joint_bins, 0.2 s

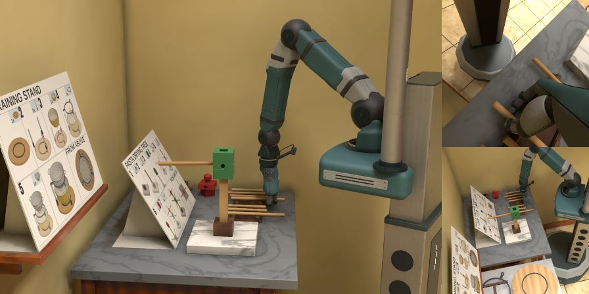R joints 9 46 124 10 -125, 426 -93 30, 27 -54 -80, -36 71 -60, 7, tips 15 35 124, 22 57 125, 4 57 126. Torso joints 695. Base. Camera -518 1695 754, 53 -81 -26, -84 -54 0

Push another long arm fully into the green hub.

123 112 132 140 141 0 128 128 128 128 128 128 128 128 128 128 128 128 128
